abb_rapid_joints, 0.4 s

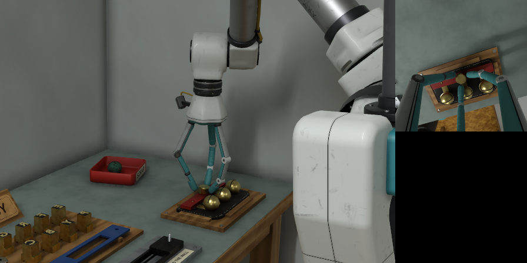R joints 142 0 143 108 37 42 -108, 539 -401 45, 0 0 -100, -65 -76 0, 30, tips 0 -21 200, 18 11 199, -19 10 199. Torso joints 291. Base. Camera -209 690 534, 56 -79 -27, -81 -58 3
MoveAbsJ [142.1,-0.1,142.9,107.5,37.3,42.1,-108.0], vmax, fine, tool0;
g_MoveTo 29.6;
Set_thumb [0.0,-20.9,199.6];
Set_index [18.5,10.6,199.5];
Set_middle [-18.7,10.5,199.4];
Set_torso [290.7];
Set_base [0.0,0.0,0.0];

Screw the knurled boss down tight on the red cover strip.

MoveAbsJ [143.1,2.0,144.6,107.0,33.6,40.9,-141.0], vmax, fine, tool0;
g_MoveTo 29.3;
Set_thumb [0.0,-20.3,199.5];
Set_index [18.3,10.3,199.6];
Set_middle [-18.4,10.6,199.4];
Set_torso [289.8];
